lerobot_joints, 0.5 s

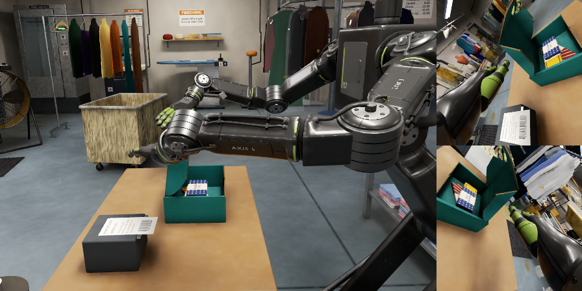R joints 45 36 -25 74 85 -69 -63, 600 -232 151, 28 18 -94, 34 90 28, 28, tips 55 104 75, 27 141 100, 4 153 102, -18 145 97, -40 123 85. L joints 62 50 -63 74 112 -49 -67, 600 233 150, 29 -18 -94, -35 90 -28, 28, tips 55 -104 75, 26 -140 101, 5 -153 102, -18 -145 97, -40 -123 85. Torso joints 434. Base. Camera 467 974 458, 0 -96 -28, -100 1 -2
{"right_j1.pos": 45.0, "right_j2.pos": 36.5, "right_j3.pos": -25.0, "right_j4.pos": 73.6, "right_j5.pos": 85.4, "right_j6.pos": -69.4, "right_j7.pos": -63.4, "right_grip.pos": 30, "right_thumb_x.pos": 55.4, "right_thumb_y.pos": 103.6, "right_thumb_z.pos": 74.5, "right_index_x.pos": 26.6, "right_index_y.pos": 141.0, "right_index_z.pos": 100.2, "right_middle_x.pos": 4.3, "right_middle_y.pos": 153.1, "right_middle_z.pos": 102.3, "right_ring_x.pos": -17.9, "right_ring_y.pos": 145.1, "right_ring_z.pos": 97.1, "right_little_x.pos": -39.7, "right_little_y.pos": 123.1, "right_little_z.pos": 84.9, "left_j1.pos": 61.8, "left_j2.pos": 49.8, "left_j3.pos": -62.7, "left_j4.pos": 74.0, "left_j5.pos": 111.6, "left_j6.pos": -49.4, "left_j7.pos": -66.6, "left_grip.pos": 29, "left_thumb_x.pos": 55.1, "left_thumb_y.pos": -103.7, "left_thumb_z.pos": 74.5, "left_index_x.pos": 26.3, "left_index_y.pos": -140.5, "left_index_z.pos": 100.8, "left_middle_x.pos": 4.5, "left_middle_y.pos": -153.4, "left_middle_z.pos": 101.9, "left_ring_x.pos": -18.0, "left_ring_y.pos": -145.1, "left_ring_z.pos": 97.3, "left_little_x.pos": -39.8, "left_little_y.pos": -123.1, "left_little_z.pos": 84.8, "t1.pos": 434.0, "forward.pos": 0.0, "left.pos": 0.0, "turn_left.pos": 0.0}

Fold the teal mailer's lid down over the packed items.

{"right_j1.pos": 42.3, "right_j2.pos": 36.6, "right_j3.pos": -25.6, "right_j4.pos": 79.8, "right_j5.pos": 82.8, "right_j6.pos": -67.0, "right_j7.pos": -57.8, "right_grip.pos": 30, "right_thumb_x.pos": 55.9, "right_thumb_y.pos": 103.4, "right_thumb_z.pos": 74.5, "right_index_x.pos": 27.0, "right_index_y.pos": 143.7, "right_index_z.pos": 96.2, "right_middle_x.pos": 4.0, "right_middle_y.pos": 153.4, "right_middle_z.pos": 102.1, "right_ring_x.pos": -17.6, "right_ring_y.pos": 144.6, "right_ring_z.pos": 97.6, "right_little_x.pos": -39.8, "right_little_y.pos": 123.3, "right_little_z.pos": 84.2, "left_j1.pos": 61.5, "left_j2.pos": 49.5, "left_j3.pos": -63.9, "left_j4.pos": 78.2, "left_j5.pos": 108.8, "left_j6.pos": -47.0, "left_j7.pos": -62.2, "left_grip.pos": 30, "left_thumb_x.pos": 55.7, "left_thumb_y.pos": -103.8, "left_thumb_z.pos": 74.6, "left_index_x.pos": 26.6, "left_index_y.pos": -143.6, "left_index_z.pos": 96.6, "left_middle_x.pos": 4.0, "left_middle_y.pos": -152.9, "left_middle_z.pos": 102.5, "left_ring_x.pos": -17.7, "left_ring_y.pos": -144.7, "left_ring_z.pos": 97.8, "left_little_x.pos": -39.8, "left_little_y.pos": -123.1, "left_little_z.pos": 84.7, "t1.pos": 434.0, "forward.pos": 0.0, "left.pos": 0.1, "turn_left.pos": 0.0}
